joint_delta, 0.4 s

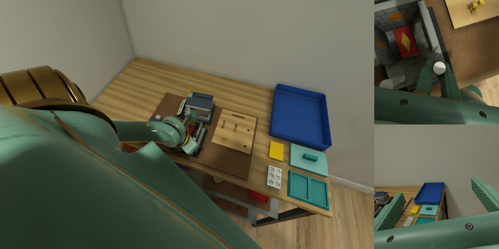R joints -20 46 59 112 -80 79 -76, 357 -467 475, 79 61 -7, 61 -79 9, 110. L joints -10 46 -28 123 34 -76 -117, 328 270 66, 46 -4 -89, -9 -100 -1, 14. Torso joints 462. Base. Head 46 55. Camera 81 51 669, 40 41 -82, 71 -70 0

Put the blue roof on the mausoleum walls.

L501505504513511486507513 B500500500
